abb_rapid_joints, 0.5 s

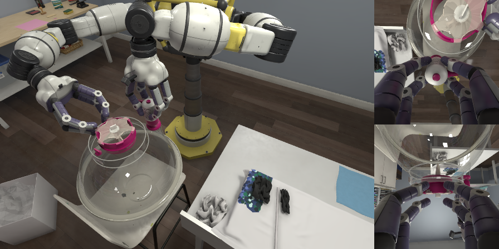R joints 92 31 -82 67 136 -61 -148, 904 -53 1095, 9 86 -50, -99 10 0, 40, tips 29 -33 234, 29 33 234, -29 32 234, -29 -33 235. L joints 105 20 -84 81 -82 100 -38, 768 104 1091, 10 -2 -99, -16 -99 0, 25, tips 31 24 234, 29 -27 234, -29 -19 233, -29 17 233. Torso joints 556. Camera 1269 477 1655, -62 -26 -74, -37 93 -2
T_ROB_R: MoveAbsJ [91.7,30.9,-81.8,66.7,136.0,-60.5,-148.2], vmax, fine, tool0;
T_ROB_R: g_MoveTo 40.1;
T_ROB_R: Set_thumb [29.4,-33.1,234.4];
T_ROB_R: Set_index [29.5,32.6,234.2];
T_ROB_R: Set_middle [-29.5,32.5,234.4];
T_ROB_R: Set_ring [-29.5,-32.5,234.6];
T_ROB_L: MoveAbsJ [105.4,20.4,-83.7,80.8,-82.2,99.9,-37.5], vmax, fine, tool0;
T_ROB_L: g_MoveTo 24.9;
T_ROB_L: Set_thumb [30.8,23.6,233.9];
T_ROB_L: Set_index [29.5,-26.9,234.1];
T_ROB_L: Set_middle [-29.5,-18.8,233.2];
T_ROB_L: Set_ring [-29.5,16.8,232.6];
Set_torso [556.3];

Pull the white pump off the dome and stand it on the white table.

T_ROB_R: MoveAbsJ [91.6,30.9,-81.9,66.8,135.8,-60.5,-148.3], vmax, fine, tool0;
T_ROB_R: g_MoveTo 43.0;
T_ROB_R: Set_thumb [29.5,-33.0,235.1];
T_ROB_R: Set_index [29.5,34.7,236.2];
T_ROB_R: Set_middle [-29.5,33.3,234.7];
T_ROB_R: Set_ring [-29.5,-32.9,234.7];
T_ROB_L: MoveAbsJ [106.4,19.9,-83.2,79.5,-81.7,100.9,-38.0], vmax, fine, tool0;
T_ROB_L: g_MoveTo 10.0;
T_ROB_L: Set_thumb [28.6,-4.2,221.0];
T_ROB_L: Set_index [30.5,13.1,215.2];
T_ROB_L: Set_middle [-28.5,15.1,217.2];
T_ROB_L: Set_ring [-28.5,-15.1,216.7];
